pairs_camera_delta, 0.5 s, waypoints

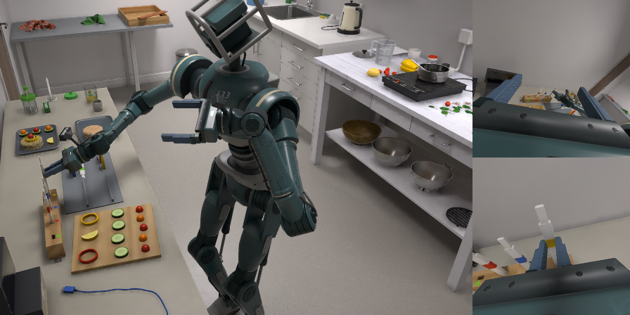R -686 54 1545, -86 48 -14, -40 -47 79, 17. L -161 -94 1076, -99 -2 17, 13 -76 64, 110. Base. Camera 1804, 0 -86 -51

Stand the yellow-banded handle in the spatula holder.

R: position x=+0 y=+32 z=+19 grip=-17 | L: position x=+0 y=+0 z=+0 | base forward=+0 left=+0 turn_left=+0.0
